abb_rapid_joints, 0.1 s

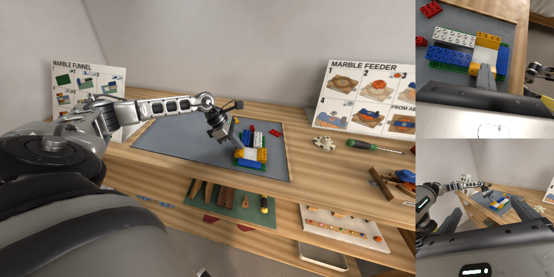R joints 26 41 18 116 -58 85 -32, 370 -212 1134, 18 98 -10, 98 -18 1, 110. L joints 49 66 -56 97 -79 55 -45, 490 252 852, 31 -58 -75, -89 -46 -1, 0. Torso joints 356. Base. Head 43 40. Camera 102 57 1239, 56 52 -64, 68 -74 0
T_ROB_R: MoveAbsJ [26.3,40.9,18.3,115.7,-57.7,85.1,-32.2], vmax, fine, tool0;
T_ROB_R: g_MoveTo 110.0;
T_ROB_L: MoveAbsJ [49.0,65.8,-56.3,97.5,-79.2,55.0,-44.6], vmax, fine, tool0;
T_ROB_L: g_MoveTo 0.0;
Set_torso [356.0];
Set_base [0.0,0.0,0.0];
Set_head [42.6,40.2];

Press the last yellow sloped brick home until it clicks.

T_ROB_L: MoveAbsJ [48.8,66.0,-56.2,97.2,-78.6,55.2,-45.2], vmax, fine, tool0;
Set_base [0.1,-0.1,0.0];
Set_head [42.5,40.1];
